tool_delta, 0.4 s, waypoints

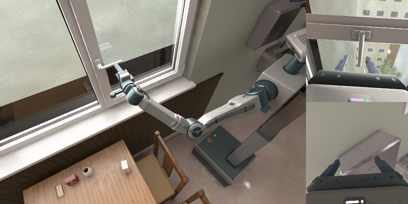R 989 517 1228, -31 44 85, 93 34 16, 110. L -182 637 677, -52 2 86, 1 -100 4, 54. Camera 2074, 1 80 59, 100 -2 0

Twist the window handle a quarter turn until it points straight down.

R500499501 L498513505497499497500
